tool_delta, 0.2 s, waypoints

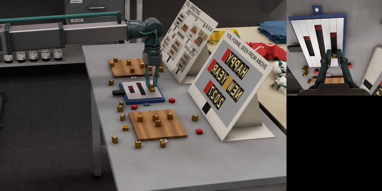R 45 757 1777, 0 100 0, 98 0 19, 17. Base. Camera 808, 1 42 91, 100 -2 0

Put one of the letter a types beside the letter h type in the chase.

R499500506500500500490 B500500500
